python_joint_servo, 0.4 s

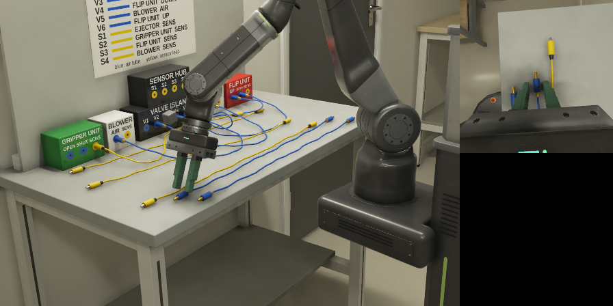R joints -57 33 96 27 36 -63, 321 413 30, -7 40 -92, 99 17 0, 26. Torso joints 406. Base. Camera -733 1213 589, 70 -63 -35, -68 -73 -4
arm.servo_j([-1.000, 0.573, 1.679, 0.479, 0.629, -1.092])
arm.gripper.move(0.026)
torso.move(0.406)
base.move(0.000, 0.000, 0.000)

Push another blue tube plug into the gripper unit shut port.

arm.servo_j([-0.998, 0.601, 1.686, 0.504, 0.598, -1.124])
